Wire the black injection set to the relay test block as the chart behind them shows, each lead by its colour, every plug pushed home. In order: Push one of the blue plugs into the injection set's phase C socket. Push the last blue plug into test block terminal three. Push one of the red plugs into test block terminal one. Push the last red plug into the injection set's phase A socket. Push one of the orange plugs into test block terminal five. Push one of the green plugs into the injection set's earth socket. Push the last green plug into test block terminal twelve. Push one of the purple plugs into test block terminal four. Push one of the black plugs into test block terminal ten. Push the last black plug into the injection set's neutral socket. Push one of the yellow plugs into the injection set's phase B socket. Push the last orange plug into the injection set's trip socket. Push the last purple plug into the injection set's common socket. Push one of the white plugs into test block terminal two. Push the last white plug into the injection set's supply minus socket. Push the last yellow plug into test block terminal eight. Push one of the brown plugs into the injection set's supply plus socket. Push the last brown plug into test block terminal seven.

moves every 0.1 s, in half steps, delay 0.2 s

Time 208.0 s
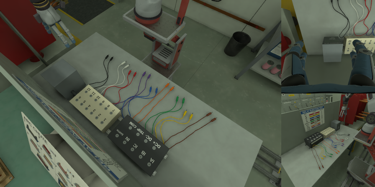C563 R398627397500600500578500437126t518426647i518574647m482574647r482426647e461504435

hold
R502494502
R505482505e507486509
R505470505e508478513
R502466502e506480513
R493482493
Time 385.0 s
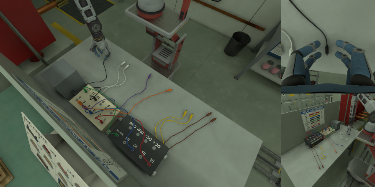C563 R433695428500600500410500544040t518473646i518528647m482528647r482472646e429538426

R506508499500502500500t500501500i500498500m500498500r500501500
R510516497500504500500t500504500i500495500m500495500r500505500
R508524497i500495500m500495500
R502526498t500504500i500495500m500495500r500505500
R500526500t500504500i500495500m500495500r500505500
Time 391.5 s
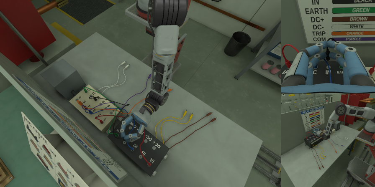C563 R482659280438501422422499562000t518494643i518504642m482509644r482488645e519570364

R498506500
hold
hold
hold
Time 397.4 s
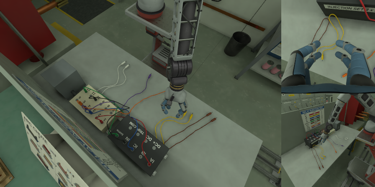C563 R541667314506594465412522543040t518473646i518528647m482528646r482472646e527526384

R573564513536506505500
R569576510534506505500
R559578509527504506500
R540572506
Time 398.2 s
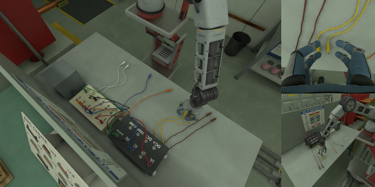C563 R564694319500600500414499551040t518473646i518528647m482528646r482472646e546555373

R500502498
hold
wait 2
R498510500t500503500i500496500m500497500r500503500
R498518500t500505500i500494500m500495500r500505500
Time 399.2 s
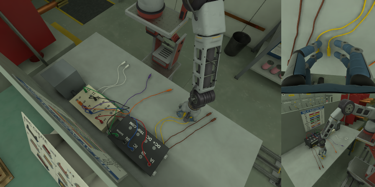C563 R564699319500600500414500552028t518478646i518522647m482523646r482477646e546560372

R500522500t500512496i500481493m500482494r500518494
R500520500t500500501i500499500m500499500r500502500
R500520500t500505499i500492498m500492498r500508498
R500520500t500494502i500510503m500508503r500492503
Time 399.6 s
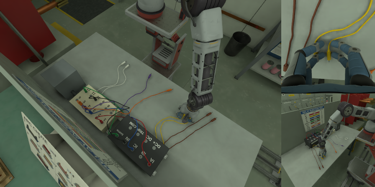C563 R564704319500600500415500552008t518486645i518510643m482513644r482488644e546564371

R500520502t500493502i500511503m500507503r500492503
Rt500491503i500512504m500509504r500490504
Rt500490504i500512504m500510504r500489504
Rt500490504i500512504m500511505r500489504
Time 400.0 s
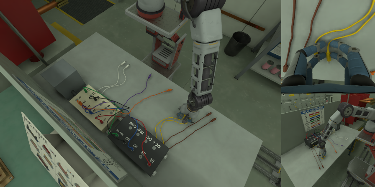C563 R564704319500600500415500552012t518486644i518514644m482514644r482486644e546564371

Rt500490504i500512504m500512505r500488504
Rt500495502i500507503m500507503r500494503
Rt500502501i500499502m500500502r500501502
Rt500504500i500498501m500498501r500503501
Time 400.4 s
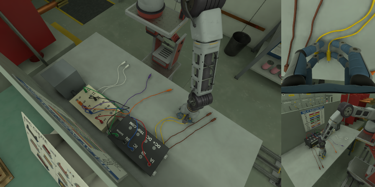C563 R564704319500600499415501552019t518483646i518517646m482516645r482483646e546564371

R497524506i500497501m500497501
Rt500505500i500496500m500496500r500505500
Rt500504500
Rt500504500i500496500m500496500
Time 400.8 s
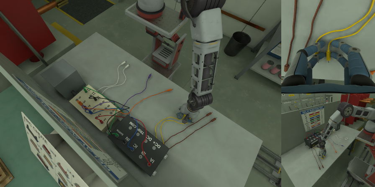C563 R564704319500600500415500552013t518487646i518516646m482514646r482483646e546564371

Rt500504501i500497501m500497501
Ri500497501m500502501r500499501
Rt500504501i500496501
Rt500505499i500495500
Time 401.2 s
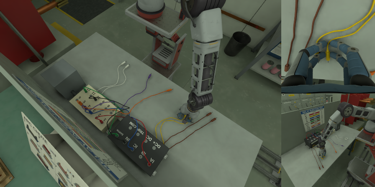C563 R564704318501600499415501552007t518490647i518513646m482512646r482486646e546564371

Rt500506499i500495500
Ri500495500
Rt500505500
Rt500505500i500495500
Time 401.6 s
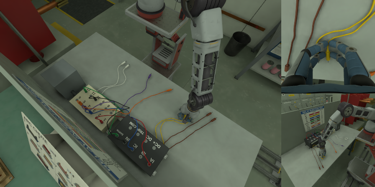C563 R564704318500600499415501552000t518493647i518510646m482513646r482485646e547564371

Rt500506500i500495500
Rt501502499i500494499r500499500
Rt501506497i500492497m500494498r500507498
Rt501520489i500473485m500475488r500526487
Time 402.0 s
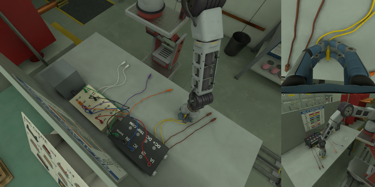C563 R564703318500600498415501552000t518494648i518510647m482514646r482485647e547563371

Rt501532479i500459470m500460473r500541473
Rt500535474i500454462m500456466r500544466
Ri500455463r500543468
Rm500457467r500542468
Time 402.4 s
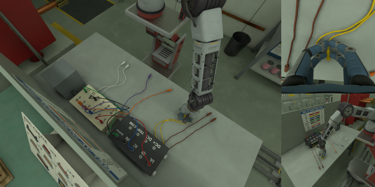C563 R564704318500600498415501552000t518496646i518507646m482511645r482490645e547564371

Rt500532476m500457468
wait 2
R495512507
R495500507
R493478505
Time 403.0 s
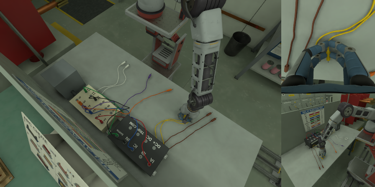C563 R564704318500600499415501552000t518497645i518507645m482510645r482490645e547564371

R492452497
R482424487498502500500
R470408482492502497500
R459400476484498496500
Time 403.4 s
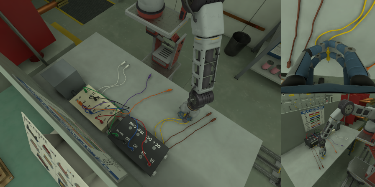C563 R563697319500600500415500552000t518497645i518507646m482510645r482490645e546560372

R452404471475496494500
R446414466468494495500
R443424463464492497500
R443434461464490499500
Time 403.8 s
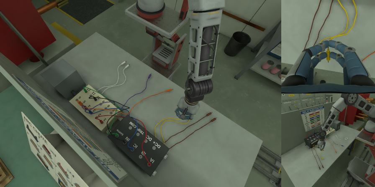C563 R553675312504598483414513550000t518497645i518507646m482510645r482490645e536538378

R441442461464490499500
R445452460464492501500
R445458460461492502500
R447464460461492506500
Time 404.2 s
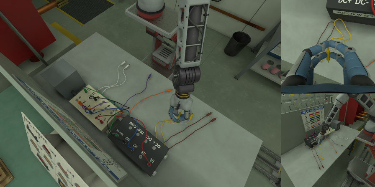C563 R541663303507591458411525539000t518498645i518507646m482510645r482490645e528528382

R445470460463492507500
R447474460462494509500
R451478461462494511500
R457484463465498515500
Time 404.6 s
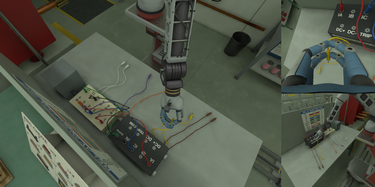C563 R530655293507576436408530526000t518497645i518507646m482510645r482490645e521527383

R461488466469502520500
R466492469470506524500
R468494471472510526500
R470498471474514526500
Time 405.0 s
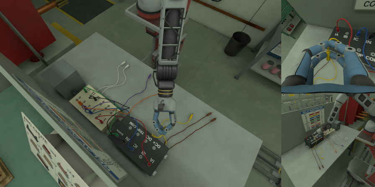C563 R523652286500562421405525520000t518498645i518507646m482510645r482490645e520529381

R470496471474516525500
R472500470474516525500
R472504470474518525500
R472506468476522523500
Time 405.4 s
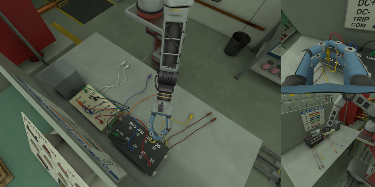C563 R515651279480542411404510526000t518498645i518507646m482510645r482490645e523539375

R472508468477524521500
R472512468477524521500
R472518468477526519500
R472522468477528517500
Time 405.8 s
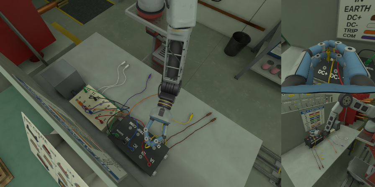C563 R509652272461522411408501540000t518498645i518507646m482510645r482490645e527553370

R476526468478528515500
R480530473480526511500
R485530480485522508500
R490528486491514505500
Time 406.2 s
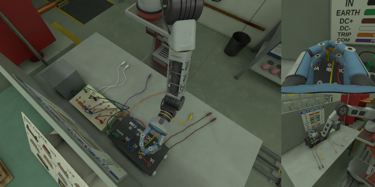C563 R503656266445506417417499555000t518498645i518507646m482510645r482490645e530567366

R491526491
R495518495
R496512497500500500500
hold
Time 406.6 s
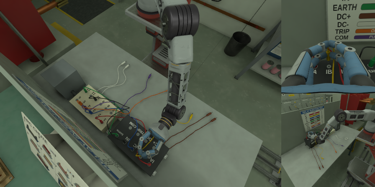C563 R501662264438500422422500562000t518498645i518507646m482510645r482490645e531583364

R500504500
hold
hold
hold
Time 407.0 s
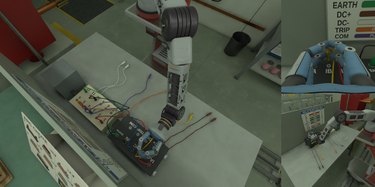C563 R501662264437500422422500563000t518498645i518507646m482510645r482490645e531583364

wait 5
R498504500
R498510500502500502500
R498514500
R500512498
R500510498
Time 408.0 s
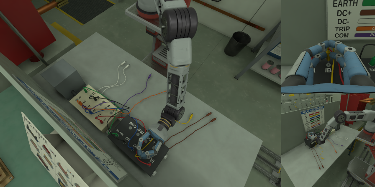C563 R501664264438500422422499562000t518498645i518507646m482510645r482490645e531585364

R500510500
R500512500
R500514500
R500514500
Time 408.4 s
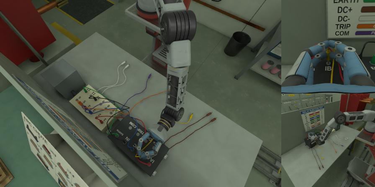C563 R501666264438500422422499562000t518498645i518507646m482510645r482490645e531587364

R502512502
R502514502
R502516502
R502518502
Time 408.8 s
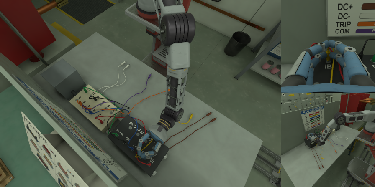C563 R501668264438499422422499562000t518498645i518507646m482510645r482490645e531590364

R502518502
R502520502
R500520502
R500520502
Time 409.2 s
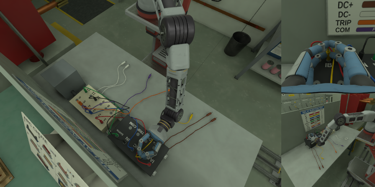C563 R501669263437499422422499563000t518498645i518507646m482510645r482490645e531591364

R502514502
hold
hold
hold
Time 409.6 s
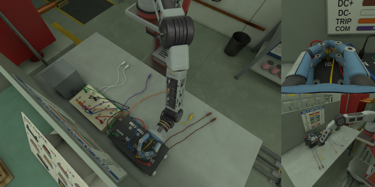C563 R501670263437499422422499563000t518498645i518507646m482510645r482490645e531592364

R502510502t501531477i500457465m500458469r500541469
R500506502t501518487i500470479m500471482r500528482
R500504500t500493498i500499496m500497497r500502497
R500502500t500476502i500519501m500516502r500484502
R504502503t500477502i500524502m500519502r500481502
R507498507i500523503m500520502r500481502
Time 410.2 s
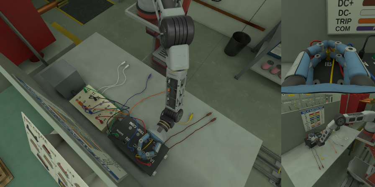C563 R501671263438500422422499562004t518489645i518509644m482513644r482487644e531592364

R517494521500498500500i500510501m500514501r500492501
R527492536500494498500i500502500m500509500r500499500
R539486552505484495500
R546480561508476489500
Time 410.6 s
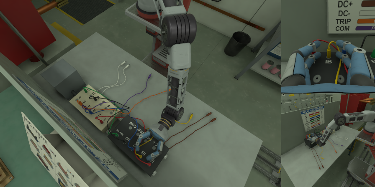C563 R504670268439500421421499561041t518472647i518529647m482532646r482471647e533588364

R541476563513472484500i500499500m500501500
R532478555515472480500m500498500
R525478548517474478500m500495500
R524480546520476477500m500494500
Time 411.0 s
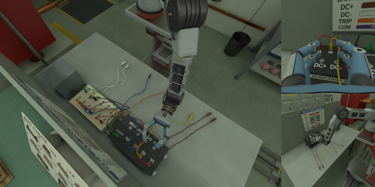C563 R513666280456513411411504545040t518472647i518528646m482534646r482472646e534568367

R520480543522478473500
R518484543522480471500
R516486541522484471500
R517488539522486471500
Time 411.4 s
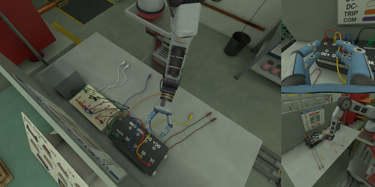C563 R518662290474532409406515532040t518472647i518528646m482528646r482472646e530550371

R515490539525488469500
R515492539525490469500
R513492538525492469500
R515494539525494469500
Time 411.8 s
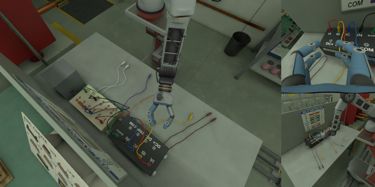C563 R521661297489549413408528528040t518472647i518528646m482528646r482472646e526540375

R512498540527500470500
R514500542528504472500
R517500547530508476500
R518502553531512480500
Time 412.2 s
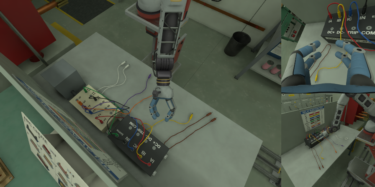C563 R525661307504566425416543534040t518472647i518528646m482528646r482472646e521528382

R520506557533516483500
R520508557535516485500
R522512560534516487500
R521518562534518489500
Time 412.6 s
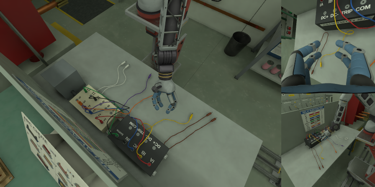C563 R528662318506579439425544550040t518472647i518528646m482528646r482472646e521523385

R521522564534520491500
R521524566535520493500
R522530568535520495500
R522536570535520495500
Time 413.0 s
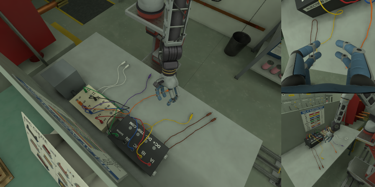C563 R533666333505592462438533571040t518472647i518528646m482528646r482472646e525519389

R524546572535520497500
R522554574535520499500
R522566572534520503500
R520576568530518504500
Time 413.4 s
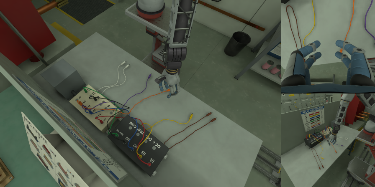C563 R537676349503599485450515585040t518472647i518528646m482528646r482472646e530523386

R515576551520510503500
R509566534
R506546517502500500500
R503530507
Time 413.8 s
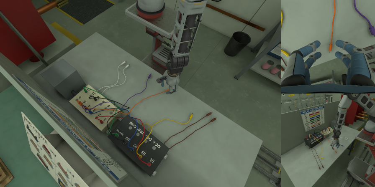C563 R540691361500600500457500590040t518472647i518528646m482528646r482472646e536535380

R500516500
R500508500
hold
hold
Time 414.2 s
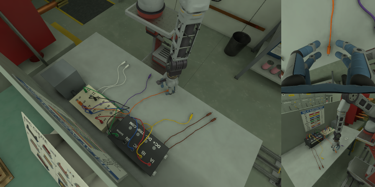C563 R541695362500600500457500590040t518472647i518528646m482528646r482472646e537539378

hold
R500508500t500503500i500497500m500497500r500503500
R500518500t500505500i500495500m500495500r500505500
R500524500t500505500
R500524500t500505500i500495500m500496500r500505500
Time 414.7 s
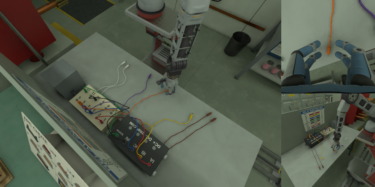C563 R541697362500600500457500590035t518475647i518526646m482526646r482474646e537541377

R502526500t500504500i500495500m500496500r500505500
R500526500t500503499i500495499m500495499r500505499
R500524500t500513495i500481493m500480493r500519493
R500520500t500501500i500499500m500499500r500501500
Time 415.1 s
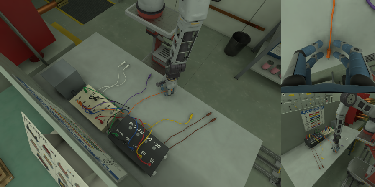C563 R541702362500600500457500590024t518480646i518520646m482521646r482480646e538546375

R500518500t500505499i500493498m500493498r500507498
R500520502t500492504i500509504m500508504r500492504
R500522502t500491504i500510504m500509504r500491504
Rt500489504i500512504m500510504r500490504
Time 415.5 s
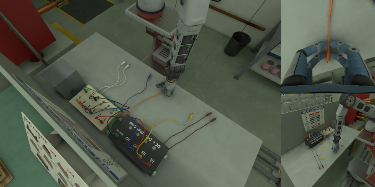C563 R541704362500600499457501590008t518488644i518512643m482513643r482487644e538547374

Rt500488505i500513505m500511505r500489505
Rt500486505i500514505m500513505r500487505
Rt500485505i500515505m500514505r500486505
Rt500485505i500516505m500514506r500485505
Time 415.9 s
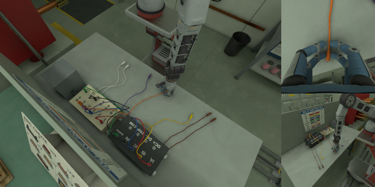C563 R541704362500600499457501590011t518486645i518513644m482514644r482486645e538547374

Rt500489505i500512505m500512505r500489505
Rt500499502i500501503m500502503r500499502
Rt500503501i500498502m500498502r500502501
Rt500504501i500497501r500504501
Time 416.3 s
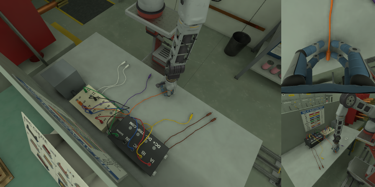C563 R541703361500600499457501590016t518484646i518516646m482515646r482484646e538547374

Rt500505500i500496501m500497501
Rm500496500r500505500
Rt500506500i500496501r500505500
Ri500496501m500501501r500501500
Rt500505500i500496501
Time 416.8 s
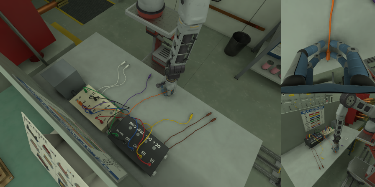C563 R541703361500600499457501590010t518486647i518512646m482513646r482487646e538547374

Rt500506499i500496500
Ri500496500
Rt500505500i500496500
Rt500504501m500502501r500499501
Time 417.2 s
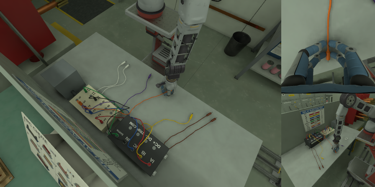C563 R541703361501600498457502590004t518489647i518509646m482513646r482487646e538547374

Ri500496501
Rt500505500r500499500
Rt500506500i500495500
Ri500495500
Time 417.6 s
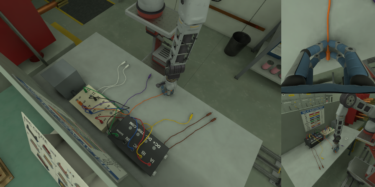C563 R541703361501600498457502590000t518492647i518508646m482513646r482486647e538547374

Rt500504499i500497499m500498500r500503500
Rt500518491i500476488m500478490r500523490
Rt500530481i500461472m500462476r500539476
Rt500535475i500455462m500456466r500545466
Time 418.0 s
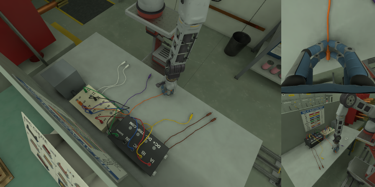C563 R541703361501600497457503590000t518492648i518508647m482513646r482486646e538546374

R499518504
R497506504i500457464m500457468r500543467
R496484501
R497460495
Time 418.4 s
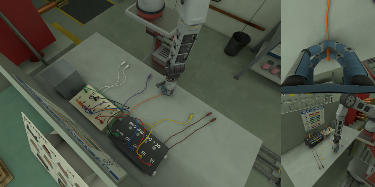C563 R541704361501600498457502590000t518495646i518504645m482510645r482489645e538547374

R492430483500500500500
R486410472496500499500
R479400461486494498500
R474404454476488497500
